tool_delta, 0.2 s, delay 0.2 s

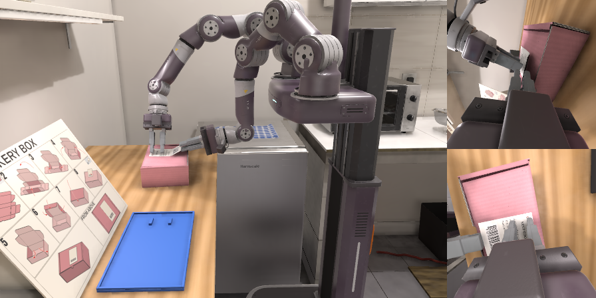R -239 391 1160, -2 91 -41, -100 -5 -5, 24. L -147 386 1177, -97 22 -5, 22 97 0, 8. Base. Camera 1378, 0 32 95, 100 1 0

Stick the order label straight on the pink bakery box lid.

R500494500501500500500 L497499484484508503505 B500500500
